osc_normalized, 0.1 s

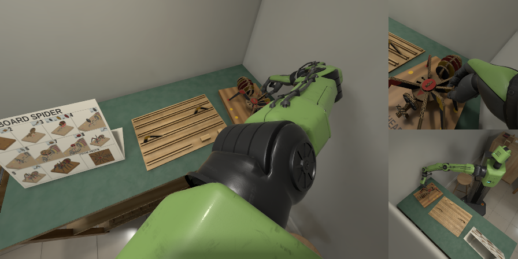R 151 -746 116, 14 21 -97, 92 -38 5, 1, tips 15 38 125, 24 55 125, 6 54 125, -10 43 55. Base. Head -52 58. Camera 92 -55 688, 33 -42 -85, -79 -62 0

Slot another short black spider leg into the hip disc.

[0.000, -0.001, -0.007, 0.000, 0.000, 0.000, 1.00, 0.000, 0.000, 0.000, 0.000, 0.000, 0.000, 0.000, 0.000, 0.000, 0.000, 0.000, 0.000, 0.000, 0.000, 0.000, 0.000, 0.000]
